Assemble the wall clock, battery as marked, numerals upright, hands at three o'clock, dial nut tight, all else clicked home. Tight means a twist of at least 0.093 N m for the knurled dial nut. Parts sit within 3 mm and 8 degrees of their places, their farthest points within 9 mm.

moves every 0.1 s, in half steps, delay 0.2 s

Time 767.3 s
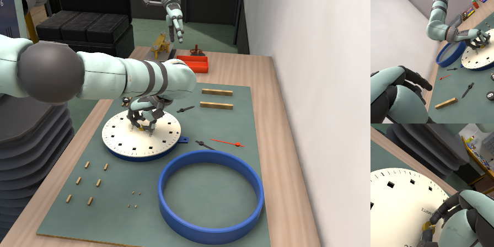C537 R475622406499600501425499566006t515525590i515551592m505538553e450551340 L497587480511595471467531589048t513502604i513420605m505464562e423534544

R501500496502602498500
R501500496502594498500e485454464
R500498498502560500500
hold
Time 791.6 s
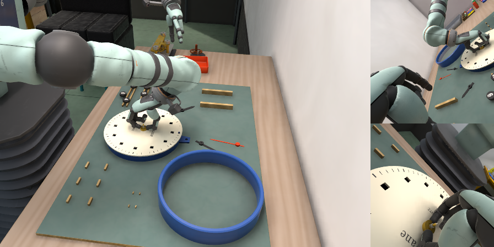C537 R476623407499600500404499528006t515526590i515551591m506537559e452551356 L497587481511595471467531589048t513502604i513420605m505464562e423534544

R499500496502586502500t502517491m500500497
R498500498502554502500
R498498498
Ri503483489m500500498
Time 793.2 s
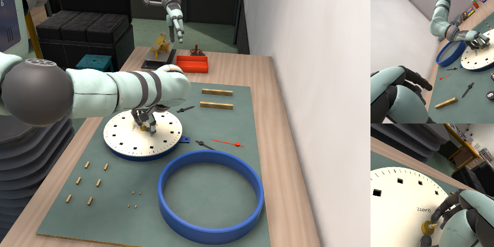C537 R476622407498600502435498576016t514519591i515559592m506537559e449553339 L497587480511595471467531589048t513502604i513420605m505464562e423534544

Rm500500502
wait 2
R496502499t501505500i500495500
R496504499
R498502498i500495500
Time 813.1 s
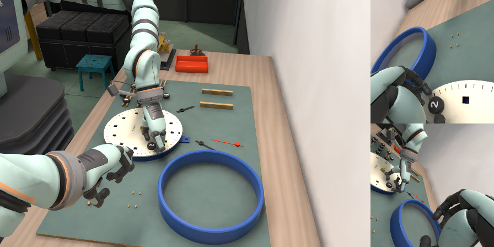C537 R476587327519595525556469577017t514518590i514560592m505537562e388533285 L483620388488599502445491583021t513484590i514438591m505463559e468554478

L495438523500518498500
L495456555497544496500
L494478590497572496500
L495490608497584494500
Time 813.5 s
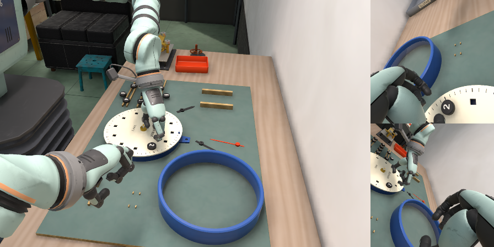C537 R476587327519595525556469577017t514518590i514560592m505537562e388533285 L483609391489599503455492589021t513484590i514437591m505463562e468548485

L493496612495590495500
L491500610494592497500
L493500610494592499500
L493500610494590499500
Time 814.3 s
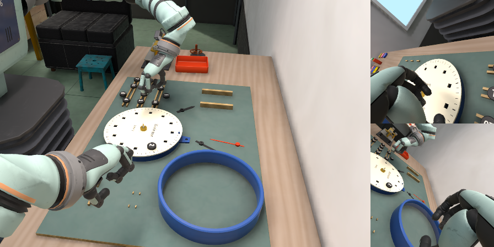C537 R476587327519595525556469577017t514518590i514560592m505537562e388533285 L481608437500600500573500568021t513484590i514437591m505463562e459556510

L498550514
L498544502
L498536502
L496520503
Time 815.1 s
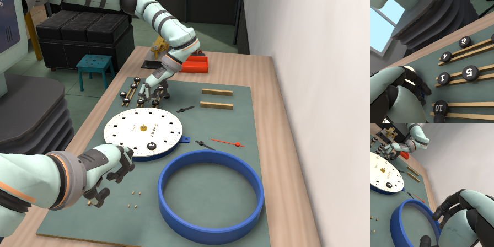C537 R476587327519595525556469577017t514518590i514560592m505537562e388533285 L481623444499600500584501554021t513484590i514437591m505463562e458564509

L504514499
L502512500i501505500
L500506500i501505500
L498502500i501505500
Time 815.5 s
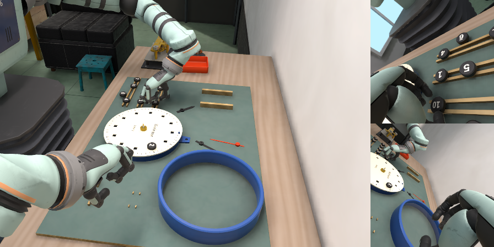C537 R476587327519595525556469577017t514518590i514560592m505537562e388533285 L482625443500600500585500553015t514480590i514442591m505463562e458565508

Lt500498500i500505500
Lt501497500i500499500
Lt501496500
Lt500499499i500503499
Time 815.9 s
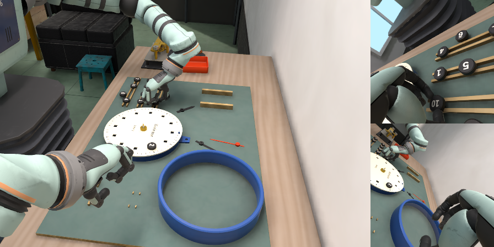C537 R476587327519595525556469577017t514518590i514560592m505537562e388533285 L482626443500600500585500553011t514478591i515446592m505463562e458566508

L498494502t500496498i501508497m500500497
L498480502t501493497i502511496
L498462500t501493497i502508497
L500448488t501491497i501508497m500500497
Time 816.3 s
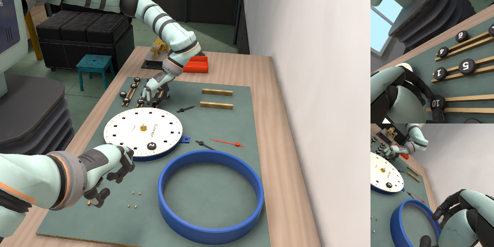C537 R476587327519595525556469577017t514518590i514560592m505537562e388533285 L482624443500600500585500553010t514477590i515447591m505463560e458565508

L506446473500502500500t501490496i501509496
L516464443t501490496i501510496m500500497
L525484418500504502500m500500497e532494413
L527500414e527502405
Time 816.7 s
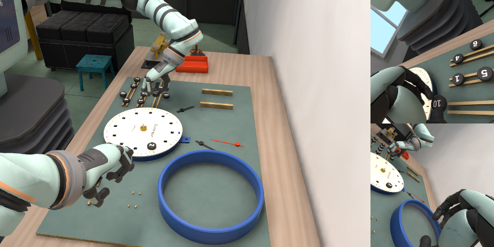C537 R476587327519595525556469577017t514518590i514560592m505537562e388533285 L484615436500600500585500552009t515477591i515447592m505463557e462560503

L520508427498502500500t501489495i502511495m500500498e517510415
L510518456m500500498e507516445
L502526488
L498518502m500499498
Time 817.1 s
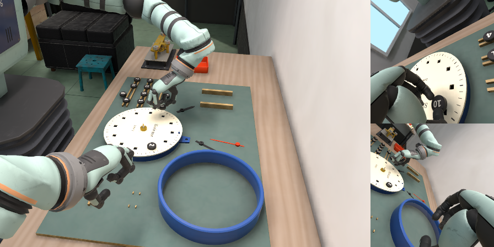C537 R476587327519595525556469577017t514518590i514560592m505537562e388532285 L489617421498600500586502550009t515477591i515447592m505463554e466561486

L498504502
hold
hold
L498496500501510494500
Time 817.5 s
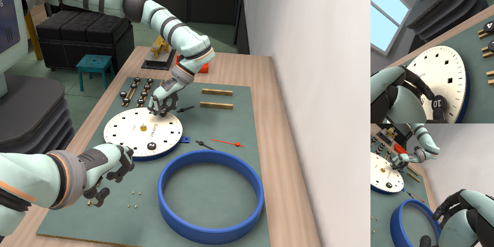C537 R476587327519595525556469577017t514518590i514560592m505537562e388533285 L489620421499600499586501550010t515477591i515447592m505462553e466563485

L498496498502518488500
L498496498501512492500
L496498501499504496500
L498502502
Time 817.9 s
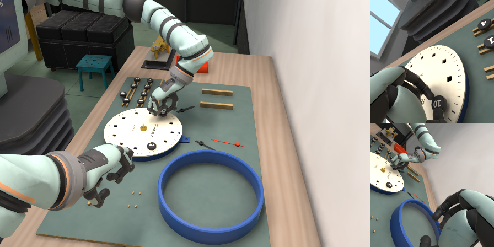C537 R476587327519595525556469577017t514518590i514560592m505537562e388533285 L489619420504600500590496543010t515477591i515447592m505462553e466562484

L499504504
L498504502
L498504502500502500500
hold
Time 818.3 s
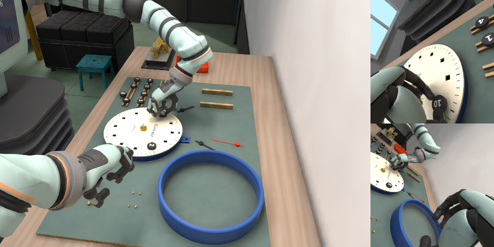C537 R476587327519595525556469577017t514518590i514560592m505537562e388533285 L489621420505600500590496543010t515477591i515447592m505462553e466563484

hold
L498504502t500487494i502513493
L498508502t501480490i504518488m500500501
L498512502500502500500t502478488i505520487
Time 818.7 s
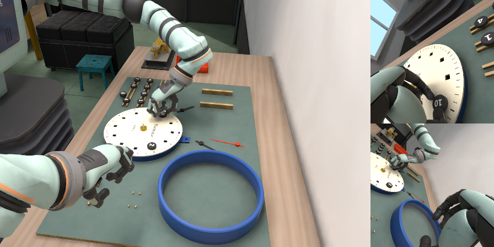C537 R476587327519595525556469577017t514518590i514560592m505537562e388533285 L489621420505600500591496542009t515477591i515447592m505462553e466563483

L498516502
L499516504
L499516504m500500499
L499518504
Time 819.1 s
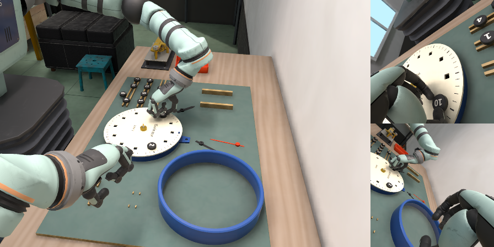C537 R476587327519595525556469577017t514518590i514560592m505537562e388533285 L489621420505600500591495541010t515477591i515447591m505462553e466563483

hold
L499518504
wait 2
L499508504t501488495i502512495
L499500504t500500501i500501500
L499498504t500501500i500499500
Lt500502500i500498500
L497496505t500503500i500497500
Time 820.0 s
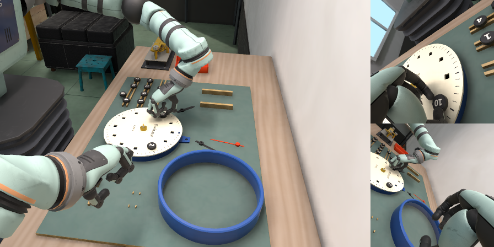C537 R476587327519595525556469577017t514518590i514560592m505537562e388533285 L489621420505600500591496541010t515477591i515447592m505462552e466563483

L496494503t500504500i500497500
Lt499507500i499492500m500501504
Lt499505500m500502506
L498494502m500501507
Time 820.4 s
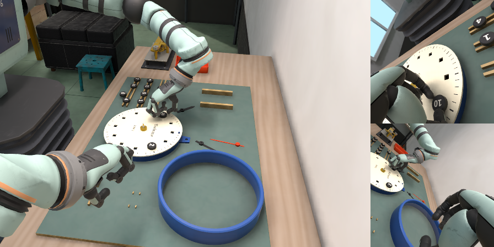C537 R476587327519595525556469577017t514518590i514560592m505537562e388533285 L489621420505600500591496541015t515480591i515444591m505462553e466563483

L498492502m500500506
L498478502t499500500
L497462505500498500500m500500503
L485456520500488502500
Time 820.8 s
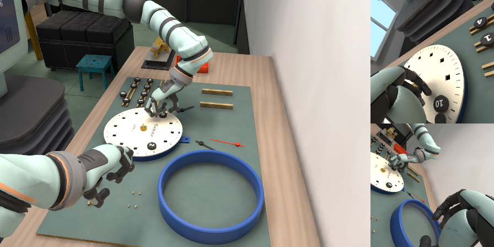C537 R476587327519595525556469577017t514518590i514560592m505537562e388533285 L489620420505600500591496541021t514484591i514438592m505463560e466562484

L471460538498474502500
L454476563499454504500
L441492583499440506500
L436500590497436506500
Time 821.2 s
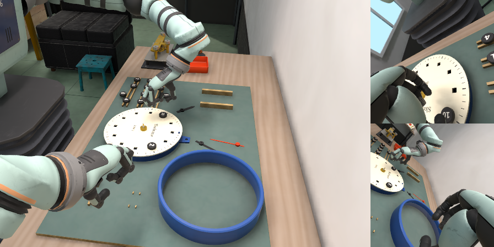C537 R476587327519595525556469577017t514518590i514560592m505537562e388533285 L485611425504600500584496554021t513484591i514438591m505463562e463558500

L439510583497440505500
L457530556497460505500e446500574
L478544529499480504500
L491546511500492502500
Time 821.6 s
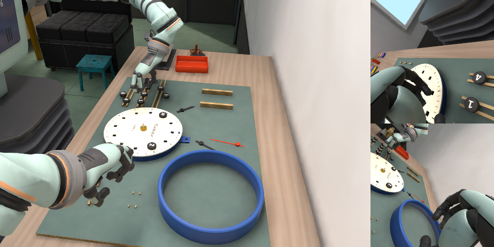C537 R476587327519595525556469577017t514518590i514560592m505537562e388533285 L472613443502600499552500585021t513484591i514438591m505463562e449557525

L496538503
L498520502
hold
L496498501
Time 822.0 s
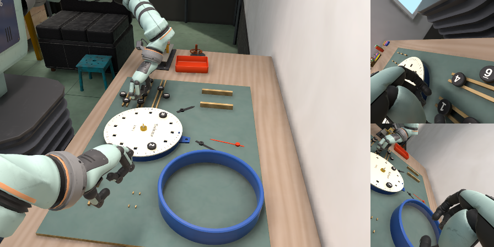C537 R476587327519595525556469577017t514518590i514560592m505537562e388533285 L470622445500600499547501588021t513484591i514438591m505463562e448561526

hold
L498500500t500497500i500503500
L498508498500498500500t501495500i501505500
L497514496500496498500
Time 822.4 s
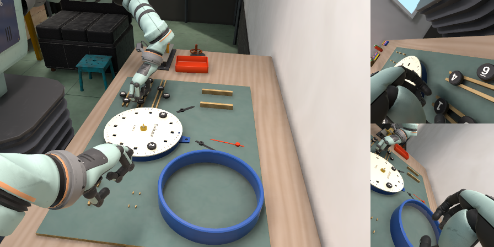C537 R476587327519595525556469577017t514518590i514560592m505537562e388533285 L470623445500600499547501588021t513484591i514438591m505463562e448561525

L498512498t501496500i501505500
L498508500i500505500
Li500505500
L498500502t500498499i500505500
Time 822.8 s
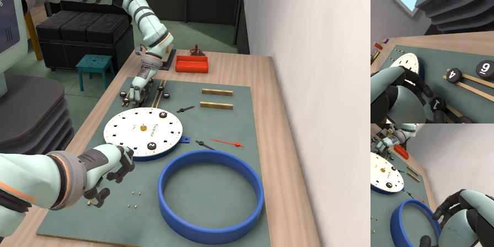C537 R476587327519595525556469577017t514518590i514560592m505537562e388533285 L470626445501600499546500589013t514479591i515443592m505463562e447563525

L498498502t499500499i500502499
Lt500496498i501505498m500500498
Lt501492497i502508496m500500497
L498494502t501491497
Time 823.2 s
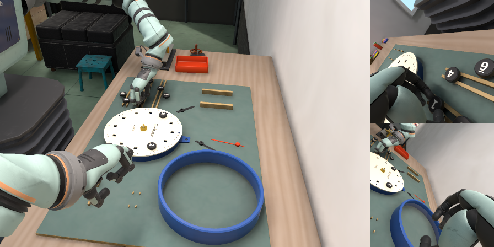C537 R476587327519595525556469577017t514518590i514560592m505537562e388533285 L470626445501600499546500589011t514479590i515446592m505463562e447563525

L498478500t501490496i502510495m500500497
L498460500t501490496m500500497
L499444496i501511495
L506438485m500500497
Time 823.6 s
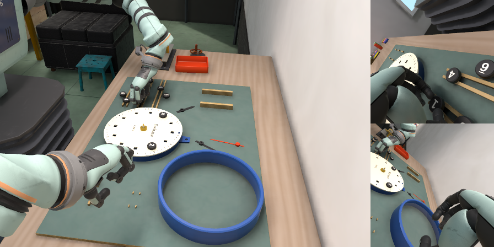C537 R476587327519595525556469577017t514518590i514560592m505537562e388533285 L470623445501600499546500589010t514477591i516447591m505463559e448561526

L518454453
L532476423500502502500
L538490406m500500498
L539496402500502500500
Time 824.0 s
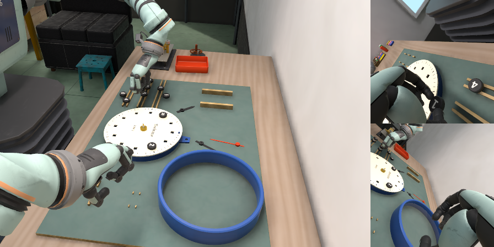C537 R476587327519595525556469577017t514518590i514560592m505537562e388533285 L473613437501600499546500589010t515477591i515447592m505463556e454558518

L539498402
L539496404498502498500m500499498e536506396
L539496404498502498500e530502393
L540500406498502498500
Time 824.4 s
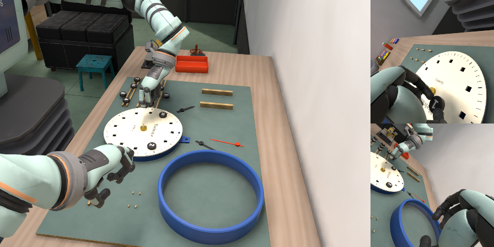C537 R476587327519595525556469577017t514518590i514560592m505537562e388533285 L482612416499600500548501588010t515477591i515447592m505463554e464560496

L533512417
L526522436498500498500
L514530466
L505532489500500498500
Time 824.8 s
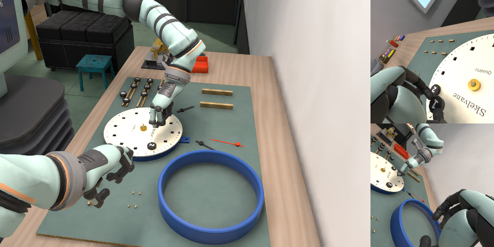C537 R476587327519595525556469577017t514518590i514560592m505537562e388533285 L490614396499600499549502587010t515477591i515447592m505462552e466563475

L500520502
hold
hold
hold
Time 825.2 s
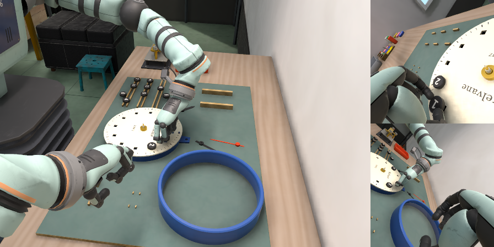C537 R476587327519595525556469577017t514518590i514560592m505537562e388533285 L492620393499600499549501587010t515477591i515447592m505462552e466565472

hold
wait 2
L499496504
hold
hold
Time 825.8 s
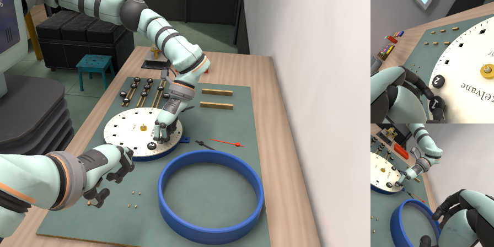C537 R476587327519595525556469577017t514518590i514560592m505537562e388533285 L492620393499600499549501587010t515477591i515447592m505462552e466565472

hold
L496500501502500502500
L496502501505498503500
hold
hold
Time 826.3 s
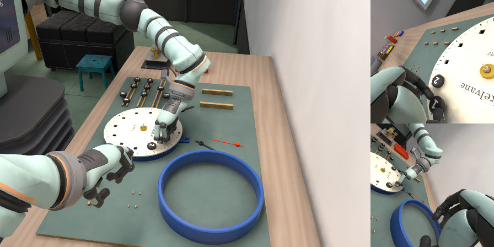C537 R476587327519595525556469577017t514518590i514560592m505537562e388533285 L492620393498600500549501587010t515477591i515447592m505462552e466565471

L496500501
L496504501
L498506502500498500500
L498504502
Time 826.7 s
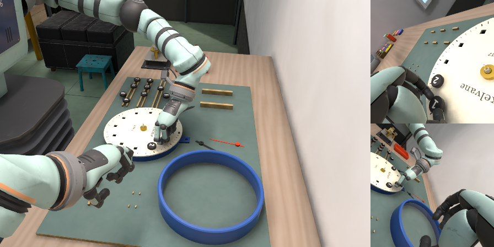C537 R476587327519595525556469577017t514518590i514560592m505537562e388533285 L492621393498600501548500588010t515477591i515447592m505462552e465566471

hold
L498502502
hold
hold
L498504502t501484493i503516491m500500501
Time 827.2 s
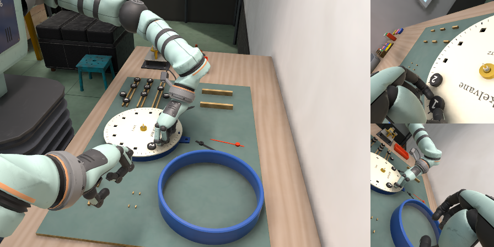C537 R476587327519595525556469577017t514518590i514560592m505537562e388533285 L492622393498600501548500588010t515477591i515447592m505462552e465566471

L498510502500498500500t502479489i505520487
L498514502
L496516503t502478488i503521486
L498516500i504521487m500500499
L498518500500500500500
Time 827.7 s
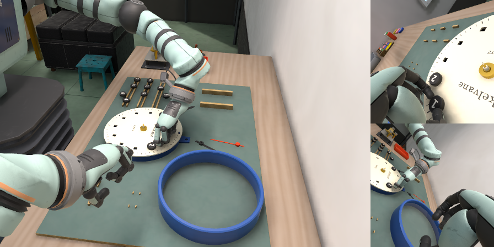C537 R476587327519595525556469577017t514518590i514560592m505537562e388533285 L492622393498600501547500588010t514477590i515446591m505462553e465566470

L496520503
L496520503
hold
hold
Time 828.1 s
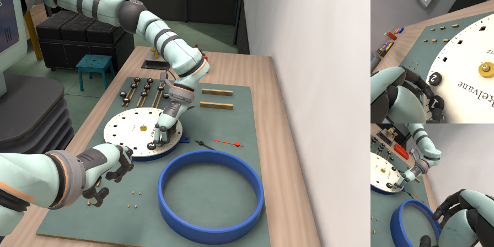C537 R476587327519595525556469577017t514518590i514560592m505537562e388533285 L492622393498600500547500588010t514477590i515446591m505462552e465567470

L496510503t501488496i501512495
L496502503t501500500i500501500
L498500500t500501500i500499500
L498498500t500502500i500498500
Lt499503500i500498500
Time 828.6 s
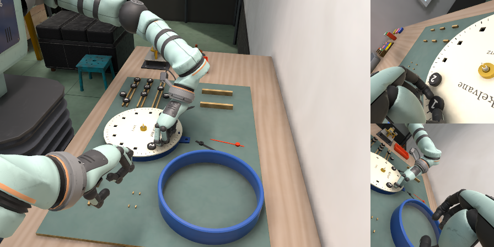C537 R476587327519595525556469577017t514518590i514560592m505537562e388533285 L492622393498600501547500588011t515477590i515446592m505462552e465567471

L496494503t499503500i500497500
Lt499508500i500493500m500501504
Lt499506500i499493500m500500505
L498494502t500503500m500500506
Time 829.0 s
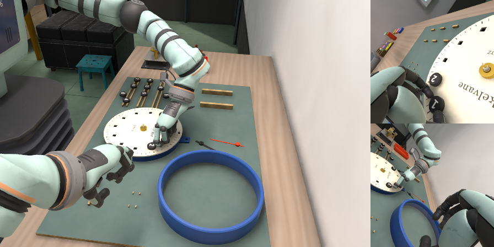C537 R476587327519595525556469577017t514518590i514560592m505537562e388533285 L492622393498600501547500588017t514482590i515442592m505463553e465566471

L498490502m500500505
L498476502m500500505
L497460506500502500500t500499500m500501504
L496452531500512500500
